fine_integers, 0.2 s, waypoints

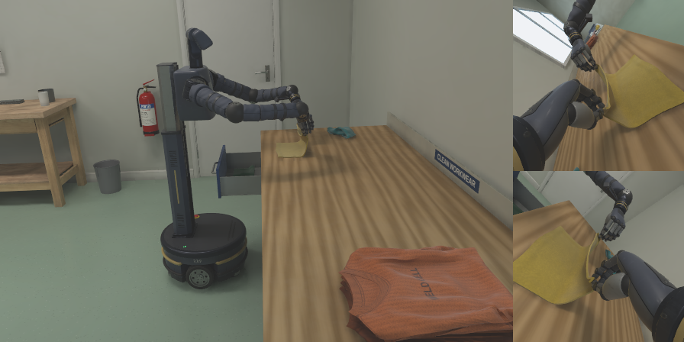R 620 -213 924, 23 28 -93, -2 96 28, 0, tips 17 43 122, 22 58 126, 4 52 124, -13 50 122, -28 53 110. L 609 23 924, 25 -27 -93, -3 96 -28, 0, tips 15 -46 121, 21 -58 125, 4 -54 124, -13 -52 122, -27 -55 109. Base. Camera 479 -2319 1490, -5 94 -34, 100 4 -4
61952,-21306,92350,142,28778,4205,0,1668,4271,12248,2204,5840,12606,394,5198,12383,-1253,5032,12173,-2776,5291,10952,60894,2337,92373,-922,28657,-4109,0,1474,-4601,12081,2130,-5819,12524,383,-5364,12391,-1268,-5226,12187,-2749,-5460,10920,0,0,0

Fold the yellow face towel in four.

59844,-21476,92047,137,28715,4234,0,1726,5394,11800,2014,4762,12210,394,5183,12375,-1253,5025,12174,-2769,5352,10950,58921,2231,91961,-924,28582,-4124,0,1684,-5289,11800,2055,-4929,12208,389,-5379,12361,-1268,-5219,12188,-2759,-5498,10921,0,0,3
